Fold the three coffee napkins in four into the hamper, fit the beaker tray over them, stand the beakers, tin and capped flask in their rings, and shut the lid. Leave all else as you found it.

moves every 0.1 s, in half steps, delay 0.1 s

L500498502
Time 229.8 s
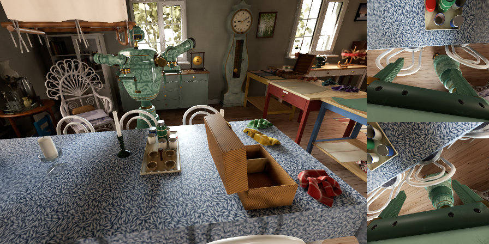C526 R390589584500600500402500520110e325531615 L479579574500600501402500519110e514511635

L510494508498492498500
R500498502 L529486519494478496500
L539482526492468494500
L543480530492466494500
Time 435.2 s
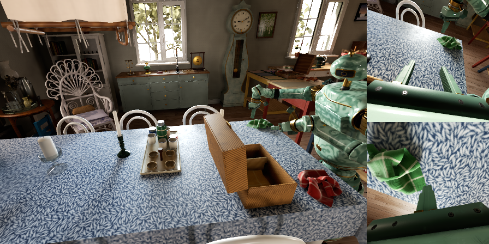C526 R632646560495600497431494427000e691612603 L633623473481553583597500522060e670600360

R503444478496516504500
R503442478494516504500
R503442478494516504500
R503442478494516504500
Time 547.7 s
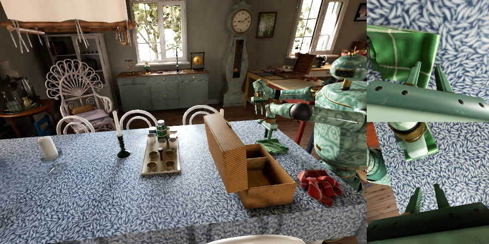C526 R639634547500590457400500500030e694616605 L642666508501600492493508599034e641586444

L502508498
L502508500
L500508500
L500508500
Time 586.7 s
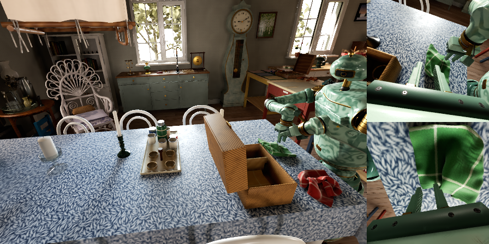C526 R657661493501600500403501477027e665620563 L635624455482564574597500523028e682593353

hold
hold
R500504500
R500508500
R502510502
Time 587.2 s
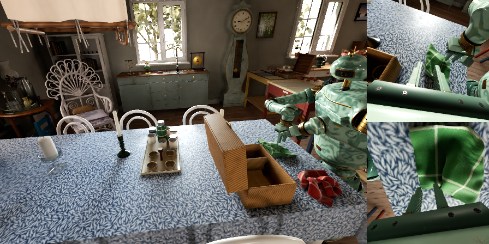C526 R657661493500600500403500476027e666621563 L635624455482564575597500523028e682593353

R502510502
R502510500
R500512500
R502512500
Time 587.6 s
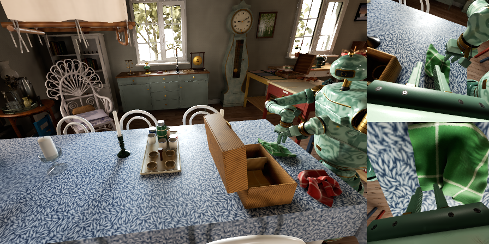C526 R657664493500600500403500476027e666622563 L635624455482564574597500523028e682593353

R502510500
R500510500
R500510500
R502508500
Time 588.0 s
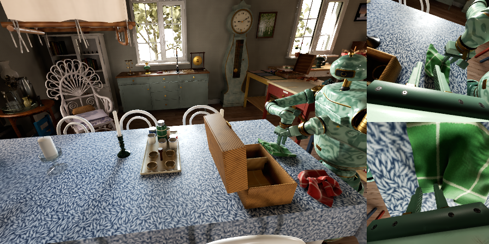C526 R657666493500600500403500476027e667625563 L635624455482564574597500523028e682593353

R502508500
R500508500
R500508500
R500508500
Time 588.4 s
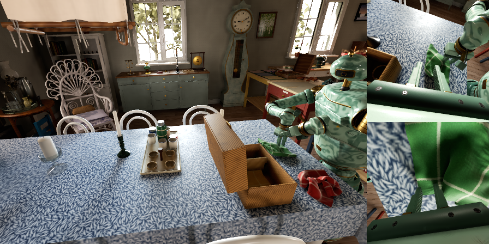C526 R657668493500600500403500476027e668626563 L635624455482564575597500523028e682593353

R500508500
R502508502
R502498500
R500498500
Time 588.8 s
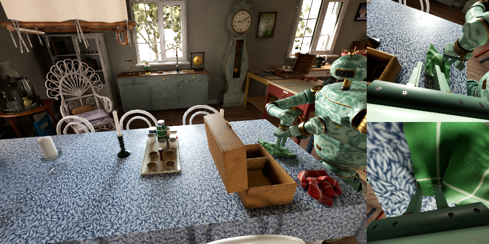C526 R657669493500600500403500476027e668627563 L635624455482564575597500523028e682593353

R500500500
hold
hold
hold
R502500502500500500496
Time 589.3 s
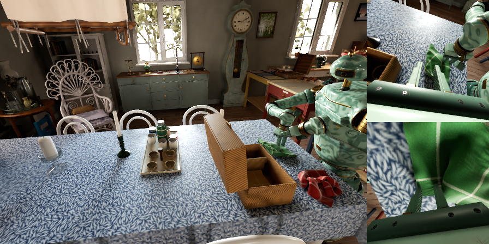C526 R657669493500600500403500476027e668627563 L635624455482564575597500523028e682593353

R502502502
R500504500
R500506500
R500506500500500500496
hold
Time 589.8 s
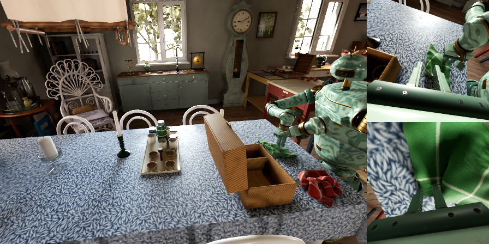C526 R657669493500600500403500476023e668627563 L635624455482564575597500523028e682593353

R502504500500502500496
hold
R500504500500500500495
hold
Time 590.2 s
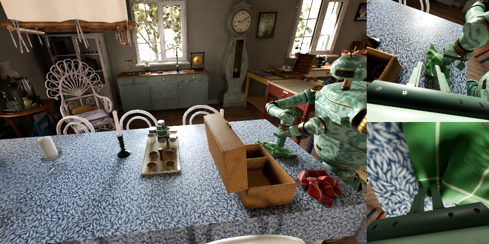C526 R657669493500600500403500477012e668627563 L635624455482564574597500523028e682593353

R500506500500500500497
hold
R500504502500500500496
hold
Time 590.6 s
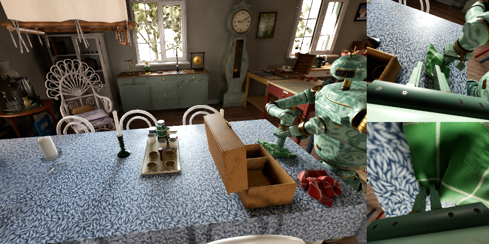C526 R657669493500600500403500477009e668627563 L635624455482564575597500523028e682593353

hold
R502506500
hold
R500504500500500500495
